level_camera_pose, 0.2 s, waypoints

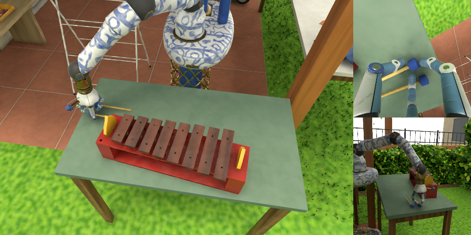R -373 870 696, -6 100 1, -37 -3 93, 38, tips 0 -27 147, 23 14 146, -24 14 146. Base. Camera 901, 0 79 61, 100 0 0
R407718424494600501463497593038t500500500i500500500m500500500 B500500500

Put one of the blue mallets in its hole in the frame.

R407720424494600501463497593034t500503499i497498499m502498499
